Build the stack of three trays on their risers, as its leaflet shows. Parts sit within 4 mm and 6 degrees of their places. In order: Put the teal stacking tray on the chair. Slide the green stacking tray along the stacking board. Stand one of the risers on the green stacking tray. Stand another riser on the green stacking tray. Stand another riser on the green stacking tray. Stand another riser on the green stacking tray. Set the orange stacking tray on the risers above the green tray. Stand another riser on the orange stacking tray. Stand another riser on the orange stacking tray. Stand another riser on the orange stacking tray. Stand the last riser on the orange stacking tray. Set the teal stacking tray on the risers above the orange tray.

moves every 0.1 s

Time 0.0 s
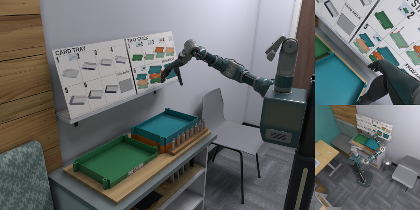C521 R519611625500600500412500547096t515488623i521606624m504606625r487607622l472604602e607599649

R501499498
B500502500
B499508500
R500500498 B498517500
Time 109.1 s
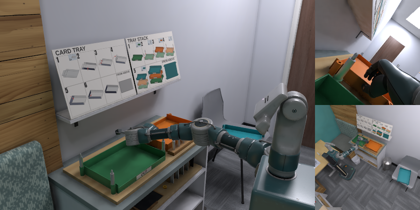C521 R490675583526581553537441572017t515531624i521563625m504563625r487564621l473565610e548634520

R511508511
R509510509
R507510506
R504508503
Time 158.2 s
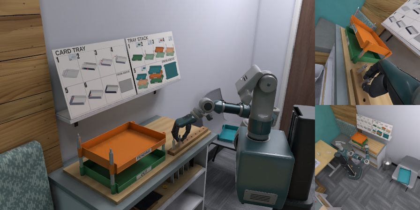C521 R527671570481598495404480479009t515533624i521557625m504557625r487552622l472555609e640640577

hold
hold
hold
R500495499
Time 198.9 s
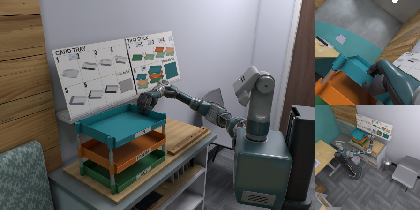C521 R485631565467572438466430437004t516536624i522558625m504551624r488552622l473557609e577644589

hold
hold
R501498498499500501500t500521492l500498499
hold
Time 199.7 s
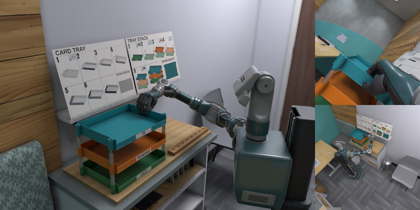C521 R485632565469574440465433435003t516536624i522558625m504552624r488552622l473557609e577644589

R501499498500500500500
R500499498500500500500
hold
R500499498500500501500
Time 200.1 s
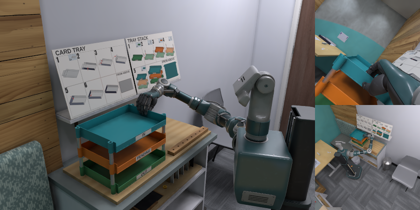C521 R485632565471575441464434434003t516536624i522558625m504552624r488552622l473557609e576644589

hold
R501498498499500501500
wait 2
R501500499501500500500t500516495i499491497m500498499
Rt500505498i499497499m500499499l500499500
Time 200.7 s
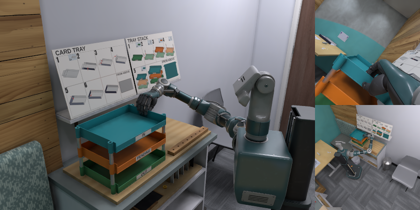C521 R485633565471577443463436433003t516536624i522558625m504552624r488552622l473557609e576643589

Rt500499500i500501500m500501500r500501500l500501500
Rt500498500i500501500m500501500r500502500l500502500
Rt500498500i501502500m500502500r500503500l500503500
R501499499499500500500t500498500i500502500m500503500r500503500l500503500
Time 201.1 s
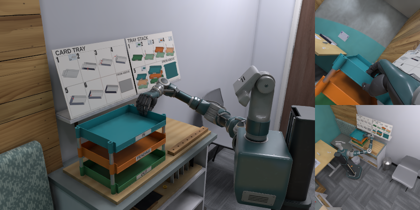C521 R485633565471577443463436433008t516534624i522560625m504553625r488553622l473559609e576643589

Rt500495500i500506500m500508500r500507500l500507500
Rt500491500i500510500m500513501r500510499l500509500
Rt500493500i500508500m500512501l500509500
Ri499503500r500510500
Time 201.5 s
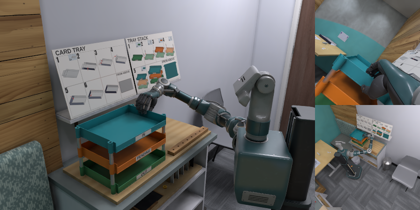C521 R485632565471576442463435433025t516526624i522569625m504565625r488563621l473568609e576643589

hold
hold
R501498498r500501500
R501487498
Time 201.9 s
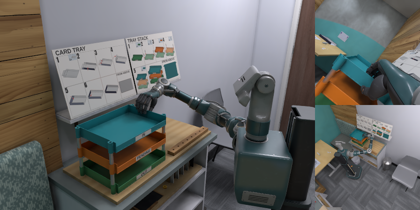C521 R485632565471576442463435433028t516525624i521568625m504568625r488569622l473570609e576643589

R501475499
R502467499e491488499
R506467500e493487500
R516475504e505491502
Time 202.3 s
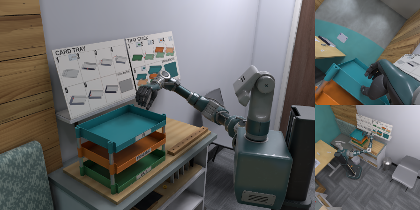C521 R486621565471576442463435433028t516525624i521568625m504568625r488569622l473570609e573639588

R526485508e518495504
R539490514e533495506
R548492517
R552493518
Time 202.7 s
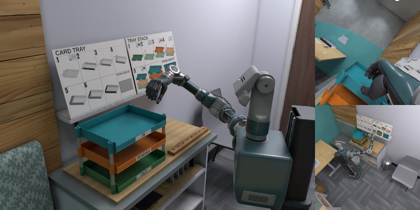C521 R500616571471576442463435433028t516525624i521568625m504568625r488569622l473570609e585636591

R552493517
R547493516
R541494514
R531495510
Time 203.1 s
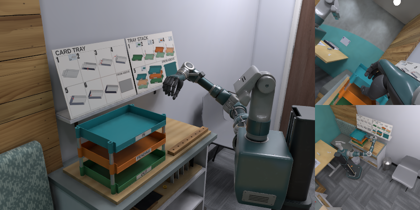C521 R520613578471576442463435433028t516525624i521568625m504568625r488569622l473570609e602632591

R523496507
R512498503
R505499500
hold
